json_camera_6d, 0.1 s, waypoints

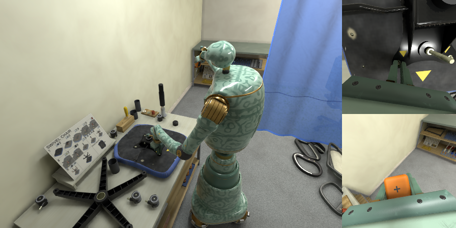R 264 -513 1813, -18 3 98, 91 -36 18, 42. L -89 282 1389, 3 80 60, 68 -45 58, 9. Base. Camera 1745, -5 -82 -57
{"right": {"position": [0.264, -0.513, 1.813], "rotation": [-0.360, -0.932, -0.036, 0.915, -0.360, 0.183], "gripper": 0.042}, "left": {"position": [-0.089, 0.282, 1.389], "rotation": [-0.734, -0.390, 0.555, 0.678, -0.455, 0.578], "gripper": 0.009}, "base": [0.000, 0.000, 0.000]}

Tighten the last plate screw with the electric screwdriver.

{"right": {"position": [0.264, -0.513, 1.812], "rotation": [-0.360, -0.932, -0.038, 0.915, -0.361, 0.182], "gripper": 0.032}, "left": {"position": [-0.089, 0.284, 1.391], "rotation": [-0.734, -0.390, 0.556, 0.679, -0.450, 0.580], "gripper": 0.005}, "base": [0.000, 0.000, 0.000]}
